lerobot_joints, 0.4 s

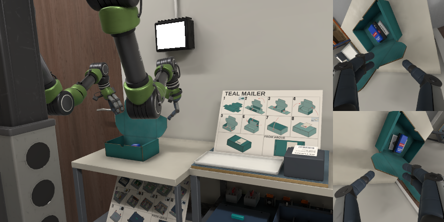R joints -15 22 94 -9 -97 -105, 609 -25 190, 1 52 -86, -55 72 43, 61, tips 0 -40 145, 12 39 146, -12 39 146. L joints 10 21 96 0 -96 -127, 610 239 192, 1 -52 -86, 56 71 -43, 62, tips 0 40 145, 12 -39 147, -12 -39 147. Torso joints 744. Base. Camera -515 -710 418, 85 50 -16, 50 -87 -6
{"right_j1.pos": -15.0, "right_j2.pos": 22.4, "right_j3.pos": 94.1, "right_j4.pos": -9.0, "right_j5.pos": -96.5, "right_j6.pos": -104.8, "right_grip.pos": 49, "right_thumb_x.pos": 0.0, "right_thumb_y.pos": -39.9, "right_thumb_z.pos": 145.1, "right_index_x.pos": 11.5, "right_index_y.pos": 38.5, "right_index_z.pos": 146.5, "right_middle_x.pos": -11.5, "right_middle_y.pos": 38.6, "right_middle_z.pos": 146.4, "left_j1.pos": 9.7, "left_j2.pos": 21.2, "left_j3.pos": 96.3, "left_j4.pos": 0.1, "left_j5.pos": -95.8, "left_j6.pos": -127.4, "left_grip.pos": 49, "left_thumb_x.pos": 0.0, "left_thumb_y.pos": 39.9, "left_thumb_z.pos": 145.4, "left_index_x.pos": 11.5, "left_index_y.pos": -39.1, "left_index_z.pos": 146.7, "left_middle_x.pos": -11.5, "left_middle_y.pos": -39.3, "left_middle_z.pos": 146.8, "t1.pos": 744.0, "forward.pos": 0.0, "left.pos": 0.0, "turn_left.pos": 0.0}

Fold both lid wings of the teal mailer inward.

{"right_j1.pos": -19.3, "right_j2.pos": 22.3, "right_j3.pos": 92.6, "right_j4.pos": -15.2, "right_j5.pos": -101.3, "right_j6.pos": -91.9, "right_grip.pos": 42, "right_thumb_x.pos": 0.0, "right_thumb_y.pos": -35.5, "right_thumb_z.pos": 145.1, "right_index_x.pos": 11.5, "right_index_y.pos": 34.5, "right_index_z.pos": 146.5, "right_middle_x.pos": -11.5, "right_middle_y.pos": 34.5, "right_middle_z.pos": 146.4, "left_j1.pos": 5.6, "left_j2.pos": 18.7, "left_j3.pos": 98.2, "left_j4.pos": -8.2, "left_j5.pos": -98.6, "left_j6.pos": -115.0, "left_grip.pos": 43, "left_thumb_x.pos": 0.0, "left_thumb_y.pos": 33.6, "left_thumb_z.pos": 144.9, "left_index_x.pos": 11.5, "left_index_y.pos": -33.8, "left_index_z.pos": 146.2, "left_middle_x.pos": -11.5, "left_middle_y.pos": -34.0, "left_middle_z.pos": 146.3, "t1.pos": 744.0, "forward.pos": 0.2, "left.pos": 0.0, "turn_left.pos": 0.0}
